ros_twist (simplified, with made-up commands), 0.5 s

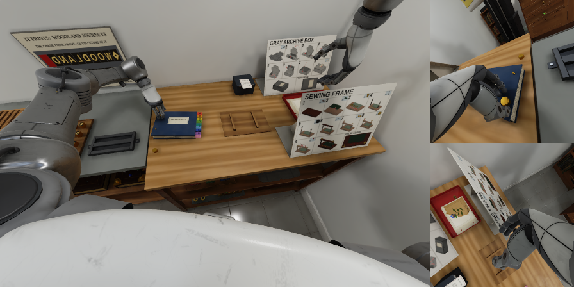R 666 -275 1236, 54 36 -76, -53 -55 -64, 60, tips 12 13 134, 25 88 135, 7 89 136, -11 89 131. L 623 408 939, -1 0 -100, 65 76 0, 32, tips 15 -27 134, 25 -76 136, 6 -75 135, -11 -43 71. Base. Head 9 57. Camera 127 11 1511, 53 9 -84, 16 -99 0

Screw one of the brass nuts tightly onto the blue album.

right_twist: {linear: {x: -0.001, y: 0.002, z: 0.001}, angular: {x: 0.00, y: 0.00, z: 0.00}}
right_gripper: {position: 0.059}
right_thumb: {thumb_x: 0.000, thumb_y: 0.000, thumb_z: 0.000}
right_index: {index_x: 0.000, index_y: 0.000, index_z: 0.000}
right_middle: {middle_x: 0.000, middle_y: 0.000, middle_z: 0.000}
right_ring: {ring_x: 0.000, ring_y: 0.000, ring_z: 0.000}
left_twist: {linear: {x: -0.005, y: 0.000, z: -0.010}, angular: {x: 0.00, y: 0.03, z: 2.06}}
left_gripper: {position: 0.033}
left_thumb: {thumb_x: 0.000, thumb_y: 0.000, thumb_z: 0.000}
left_index: {index_x: 0.000, index_y: 0.000, index_z: 0.000}
left_middle: {middle_x: 0.000, middle_y: 0.000, middle_z: 0.000}
left_ring: {ring_x: 0.000, ring_y: 0.000, ring_z: 0.000}
cmd_vel: {linear: {x: 0.000, y: 0.000}, angular: {z: 0.000}}
head: {pan: 0.00, tilt: 0.00}
